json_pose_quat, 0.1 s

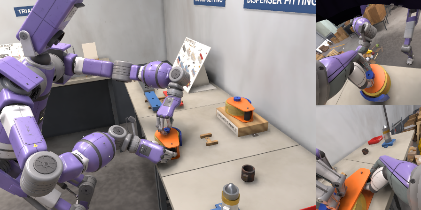R 589 -145 824, 66 52 -55, 62 -78 0, 8, tips 15 30 124, 15 62 125, 7 45 62, -10 43 56. L 570 -57 875, 0 0 -100, 54 84 0, 24, tips 15 -26 124, 24 -65 125, 6 -64 125, -10 -43 56. Camera 606 -928 1390, -6 91 -42, 100 3 -8
{"right": {"position": [0.589, -0.145, 0.824], "rotation": [0.156, -0.831, -0.289, -0.449], "gripper": 0.008, "thumb": [0.015, 0.030, 0.124], "index": [0.015, 0.062, 0.125], "middle": [0.007, 0.045, 0.062], "ring": [-0.010, 0.043, 0.056]}, "left": {"position": [0.570, -0.057, 0.875], "rotation": [0.001, 0.281, 0.960, 0.001], "gripper": 0.024, "thumb": [0.015, -0.026, 0.124], "index": [0.024, -0.065, 0.125], "middle": [0.006, -0.064, 0.125], "ring": [-0.010, -0.043, 0.056]}}

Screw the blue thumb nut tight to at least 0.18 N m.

{"right": {"gripper": 0.000, "thumb": [0.018, 0.053, 0.116], "index": [0.019, 0.040, 0.117]}, "left": {"rotation": [0.001, 0.277, 0.961, 0.001], "gripper": 0.009, "thumb": [0.015, -0.030, 0.123], "index": [0.024, -0.063, 0.124], "middle": [0.006, -0.062, 0.124]}}
